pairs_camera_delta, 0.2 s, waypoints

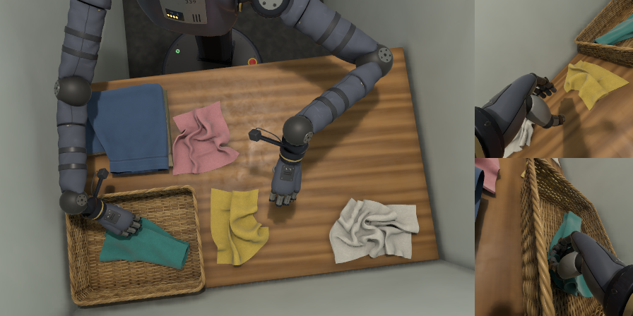R -353 192 1131, -2 20 98, 89 45 -7, 2, tips 17 47 116, 20 63 122, 5 66 122, -12 74 121, -27 75 109. L 110 82 994, -3 26 96, 15 -95 26, 54, tips 15 -12 125, 21 -81 126, 4 -81 126, -13 -82 122, -28 -84 110. Base. Camera 1169, 0 -10 -100

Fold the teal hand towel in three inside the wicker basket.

R: position x=+0 y=+0 z=+1 rotation rx=+0.0 ry=+0.4 rz=-0.5 grip=-2 thumb thumb_x=+1 thumb_y=+10 thumb_z=-3 index index_x=+0 index_y=-12 index_z=-2 middle middle_x=-1 middle_y=-7 middle_z=-1 ring ring_x=+0 ring_y=-10 ring_z=+0 little little_x=+0 little_y=-9 little_z=+0 | L: position x=+0 y=+0 z=+0 grip=+1 thumb thumb_x=+0 thumb_y=-1 thumb_z=+0 index index_x=+0 index_y=+0 index_z=+0 middle middle_x=+0 middle_y=+0 middle_z=+0 ring ring_x=+0 ring_y=+0 ring_z=+0 little little_x=+0 little_y=+0 little_z=+0 | base forward=+0 left=+0 turn_left=+0.0
